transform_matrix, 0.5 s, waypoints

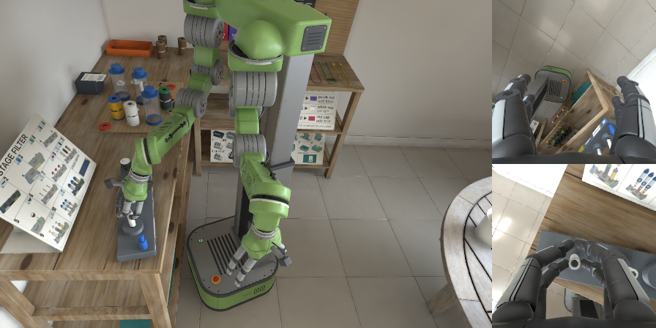R 473 147 129, 42 2 -91, 7 -100 1, 0, tips 19 -6 146, 18 7 146, -18 17 146, -18 -15 147. L 180 511 221, 0 0 -100, 98 20 0, 126, tips 18 74 147, 18 -74 147, -18 -74 147, -18 74 147. Base. Camera 431 861 965, -35 -65 -68, -91 41 8
right matrix: 0.905 0.070 0.420 0.473 0.066 -0.998 0.024 0.147 0.421 0.006 -0.907 0.129; gripper: 0.000; thumb: 0.019 -0.006 0.146; index: 0.018 0.007 0.146; middle: -0.018 0.017 0.146; ring: -0.018 -0.015 0.147
left matrix: -0.195 0.981 0.000 0.180 0.981 0.195 -0.004 0.511 -0.004 -0.001 -1.000 0.221; gripper: 0.126; thumb: 0.018 0.074 0.147; index: 0.018 -0.074 0.147; middle: -0.018 -0.074 0.147; ring: -0.018 0.074 0.147
base: 0.000 0.000 0.000

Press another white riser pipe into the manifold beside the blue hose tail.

right matrix: 0.904 0.070 0.421 0.472 0.066 -0.998 0.026 0.147 0.422 0.005 -0.907 0.113; thumb: 0.019 -0.004 0.144; index: 0.018 0.003 0.145; middle: -0.018 0.012 0.145; ring: -0.018 -0.010 0.145
left matrix: -0.195 0.981 0.000 0.180 0.981 0.195 -0.002 0.511 -0.002 0.000 -1.000 0.221
